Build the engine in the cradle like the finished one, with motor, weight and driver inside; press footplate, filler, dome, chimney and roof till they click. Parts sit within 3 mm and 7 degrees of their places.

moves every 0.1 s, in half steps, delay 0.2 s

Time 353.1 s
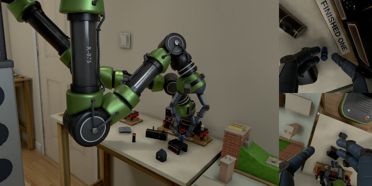C514 R543564427500600500404500527044t500469645i512530647m488530646e467557393 L552604477500600500596500527022t500521646i512481647m488481647e450532469

Lt500495500i500506500m500506500
Lt500495500m500505500
Lt500497499i500503499m500502499
Lt500495498i500505498m500504498
hold
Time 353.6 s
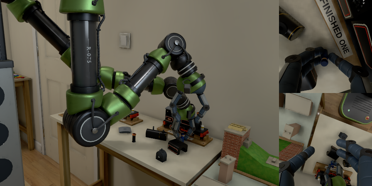C514 R543564427500600500404500527044t500469645i512530647m488530646e467557393 L552606477500600500596500527008t500514646i512489647m488488647e451531469

Lt500494498i500506498m500505499
L497486500m500504499
L497470500i500505498
L497444500
L497428500
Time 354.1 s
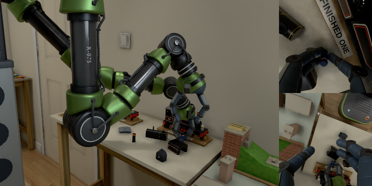C514 R543564427500600500404500527044t500469645i512530647m488530646e467557393 L552605477500600500596500527006t500513645i512490647m488489647e450532469

L497442500
L497468500
hold
hold
hold
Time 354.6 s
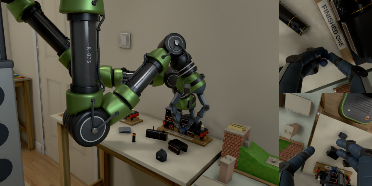C514 R543564427500600500404500527044t500469645i512530647m488530646e467557393 L552595477500600500596500527006t500513645i512490647m488489647e449533469

hold
R497488500e503490500 L497488500e503488500
R497474500e503476500 L497472500e503474500
R497454500e505460504 L497454500e503458500
R497440500e508452504 L497442500e502450499
R497436500e509448506 L496438501e500448500
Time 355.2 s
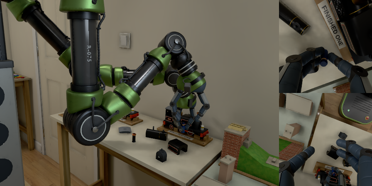C514 R543562427500600500404500527044t500469645i512530647m488530646e467554393 L552592477500600500596500527006t500513645i512490647m488489647e449530469

R497442500e505448504 L496442501e503446500
R497446500e504448502 L497444500e503446500
R497450500e501448502 L497448500e503446500
R497458500e495448496 L497458500e503446500
Re494462495 L497474500e503460500
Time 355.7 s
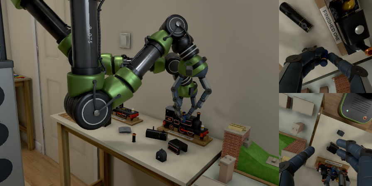C514 R543549427500600500404500527044t500469645i512530647m488530646e468543393 L552579477500600500596500527006t500513645i512490647m488489647e449518469

hold
hold
hold
L470490527500476500500
L441482555500450500500
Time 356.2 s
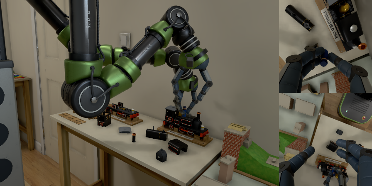C514 R543545427500600500404500527044t500469645i512530647m488530646e466538393 L552575477500600500596500527006t500513645i512490647m488489647e449514469

L416482578500432500500
L407482587502426499500
L402486590502424499500
R497498500 L404490589500424500500
L405494591500426500500
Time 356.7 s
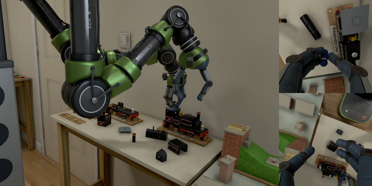C514 R543545427500600500404500527044t500469645i512530647m488530646e466538393 L538572490501600500578500562006t500513645i512490647m488489647e437523472

L404498592500426500500
L404500592500426500500
L401502591500428503500
L402504590500428503500
L402506590501430502500
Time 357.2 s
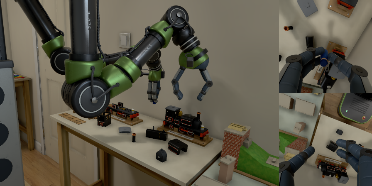C514 R543545427500600500404500527044t500469645i512530647m488530646e467538393 L518572510502600499533500594006t500513645i512490647m488489647e426528476

L405510591500430500500
R497498500 L405512591500430500500
L405516591498430501500
L404518589498430501500
L406522588498430501500
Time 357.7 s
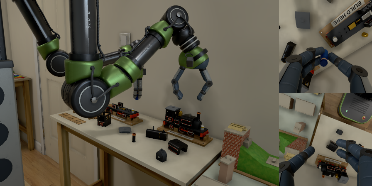C514 R543545427500600500404500527044t500469645i512530647m488530646e467538393 L499573528502600499485501599006t500513645i512490647m488489647e421530480

L407528587498430501500
L409534586498432501500
L411540582498434501500
L419544573500440500500
L435546560501450502500
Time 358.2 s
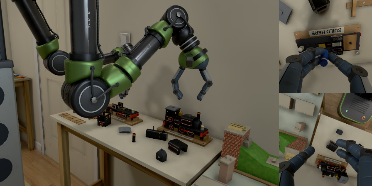C514 R543545427500600500404500527044t500469645i512530647m488530646e467538393 L479579548502600499436503577006t500512645i512490647m488489647e417530487

L458532538501468502500
L480514517
L492502503500496500500
hold
hold
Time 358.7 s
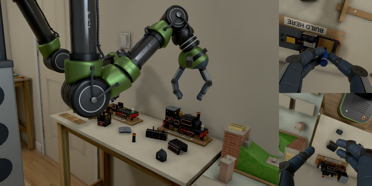C514 R543545427500600500404500527044t500469645i512530647m488530646e466538393 L466587560502600499415502552006t500512645i512490647m488489647e416529494

hold
hold
L502498499
hold
L500498497
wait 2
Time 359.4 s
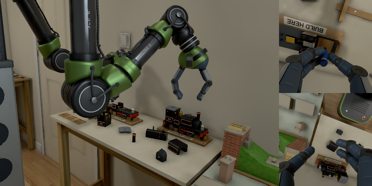C514 R543545427500600500404500527044t500469645i512530647m488530646e466538393 L466587560502600499415502552006t500512645i512490647m488489647e416529494

hold
L499506498
L498514497502498499500
L498518497
L498516497
L499510498
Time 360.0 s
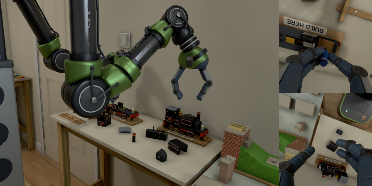C514 R543545427500600500404500527044t500469645i512530647m488530646e466538393 L466589560502600499414502551006t500512645i512490647m488489647e416529493

hold
hold
hold
L497504500
L497506500t500496499i500503499
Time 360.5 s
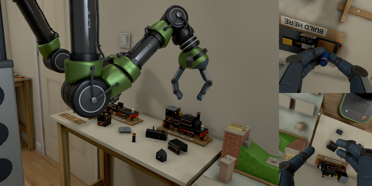C514 R543545427500600500404500527044t500469645i512530647m488530646e466538393 L466591560503600500414502551006t500512645i512490647m488489647e416529493

Lt500499500i500501500m500501500
Lt500501500i500499500m500499500
Lt500502500i500498500m500498500
Lt500503500i500497500m500496500
Lt500504500i500495500m500495500
